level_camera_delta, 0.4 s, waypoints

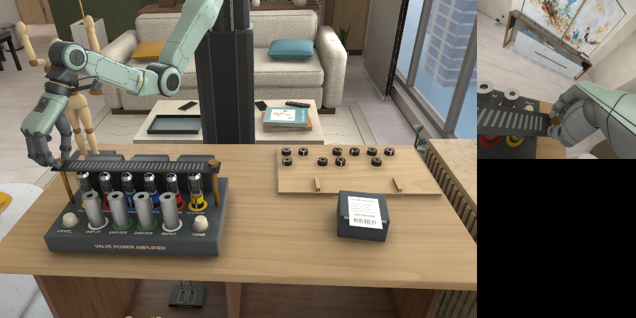R -484 495 814, 0 100 0, -50 0 -87, 14, tips 19 39 148, 31 72 150, 8 73 149, -13 50 71. Base. Camera 703, -2 53 85, 100 4 0

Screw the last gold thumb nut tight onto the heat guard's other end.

R499499499500530500486t505538483i497483493m499481491r500501497 B500500500
